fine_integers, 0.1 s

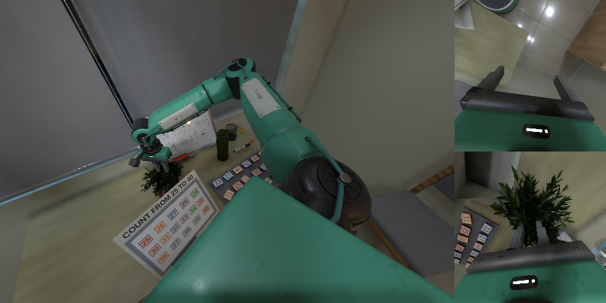R 590 -199 953, -1 0 -100, 83 55 -1, 26. L 504 498 1304, 0 0 -100, 0 100 0, 110. Base. Head -50 45. Camera 108 -62 1484, 45 -54 -71, -77 -64 0
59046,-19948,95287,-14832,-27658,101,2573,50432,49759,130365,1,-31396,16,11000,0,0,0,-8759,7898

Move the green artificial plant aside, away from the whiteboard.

59026,-15804,95407,-14835,-27664,67,1631,50408,49790,130347,2,-31409,15,11000,-1,6,4,-8753,7897
